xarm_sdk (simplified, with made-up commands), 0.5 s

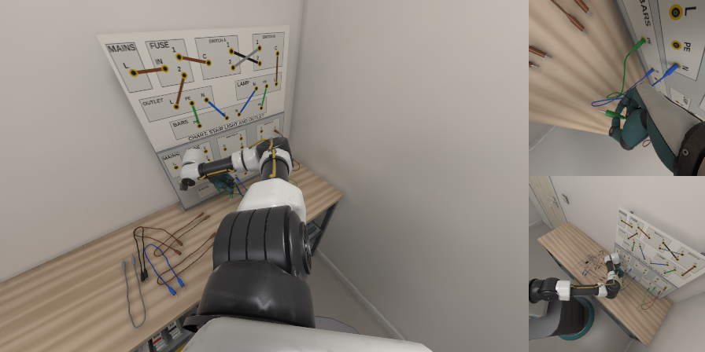R 181 -582 167, -81 24 -53, 24 -68 -69, 1, tips 18 35 106, 19 55 107, 6 45 63, -10 42 56, -22 42 51. Base. Head -84 43. Camera -2 -90 749, 8 -73 -68, -99 -10 0
arm.set_servo_cartesian([181.3, -582.4, 166.9, -127.6, 29.8, 52.5])
arm.set_gripper_position(4)
arm.move_thumb(17.6, 34.9, 105.7)
arm.move_index(18.6, 55.5, 107.5)
arm.move_middle(6.5, 45.3, 62.5)
arm.move_ring(-9.8, 42.4, 56.2)
arm.move_little(-21.9, 41.6, 51.1)
base.move(0.0, 0.0, 0.0)
head.move(-84.1, 42.9)

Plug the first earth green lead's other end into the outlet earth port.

arm.set_servo_cartesian([220.6, -599.5, 161.0, -158.9, 33.4, 18.8])
arm.set_gripper_position(3)
arm.move_thumb(18.6, 43.9, 101.7)
arm.move_index(20.6, 46.5, 103.5)
arm.move_middle(6.5, 44.5, 62.9)
arm.move_ring(-9.9, 41.9, 56.6)
arm.move_little(-21.6, 41.7, 51.1)
head.move(-83.9, 42.9)
